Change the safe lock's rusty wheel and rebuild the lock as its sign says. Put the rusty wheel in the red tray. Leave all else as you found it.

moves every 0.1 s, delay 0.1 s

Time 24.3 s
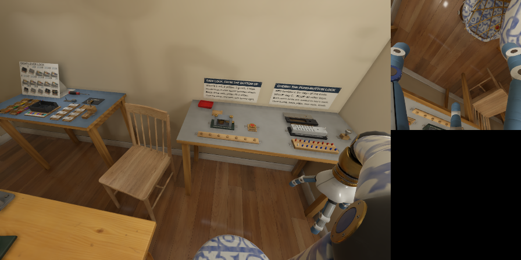C540 R593624306500600500400500505142t500418647i571541647m429541647e536535254

hold
R500497500
R500491500e500491500
R500484500e500482501
R500477500e500477500
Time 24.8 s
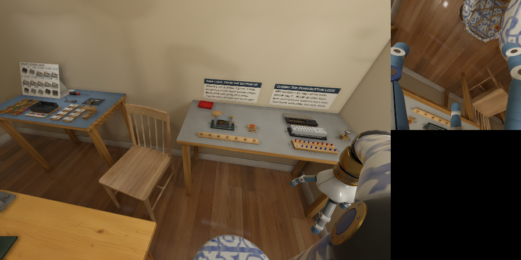C540 R593623306500600500400500505142t500418647i571541647m429541647e536536254

R500473500e499478499
R500474500e499479499
R500478500e500479500
R500479500e501479500
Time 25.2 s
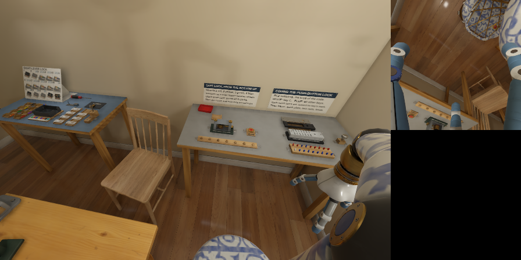C540 R593622306500600500400500505142t500418647i571541647m429541647e536535254

R500480500e501479500
R500482500e501479501
R500487500e501480502
hold
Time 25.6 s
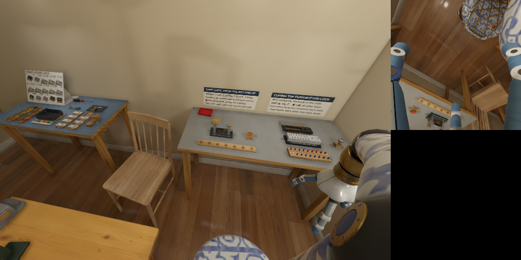C540 R593623306500600500400500505142t500418647i571541647m429541647e536536254

hold
hold
hold
hold
hold
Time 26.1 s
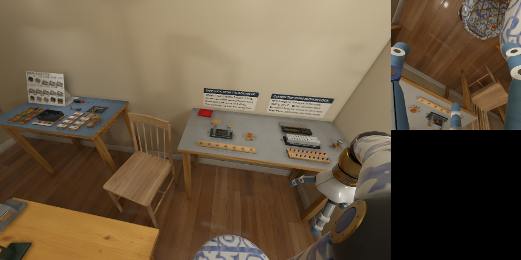C540 R593624306500600500400500505142t500418647i571541647m429541647e536535254

B503500499
B508499498
B513499497
B518498497
B524498496
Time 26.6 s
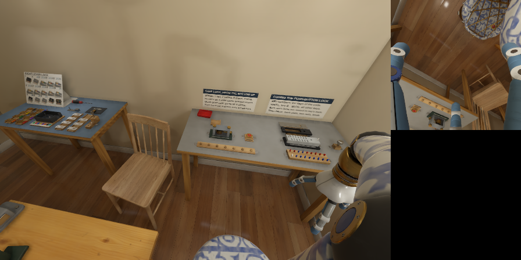C540 R593624306500600500400500505142t500418647i571541647m429541647e536535254

B529497494
B533497493
B537497492
B540497492
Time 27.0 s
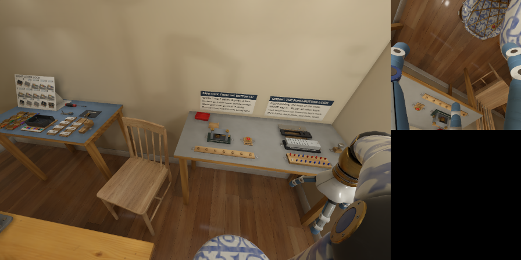C540 R593624306500600500400500505142t500418647i571541647m429541647e536535254

B543496491
B546495491
B548495490
B550496490
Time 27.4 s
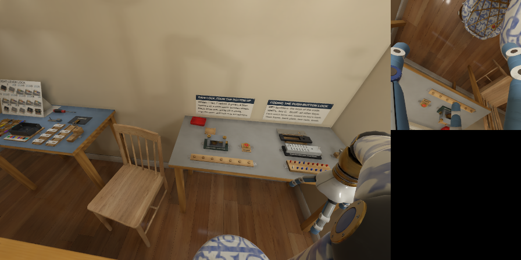C540 R593624306500600500400500505142t500418647i571541647m429541647e536535255

B551496490
B552495490
B552495489
B551495489
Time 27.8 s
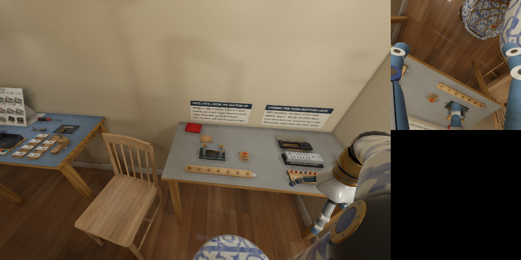C540 R593624306500600500400500505142t500418647i571541647m429541647e537535254

B549495490
R500499499 B548496491
B546496491
B543496491
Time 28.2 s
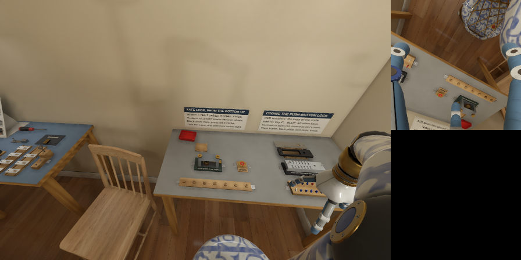C540 R593624306500600500400500505142t500418647i571541647m429541647e536535254

B540496492
B537497493
B532497493
B527498494
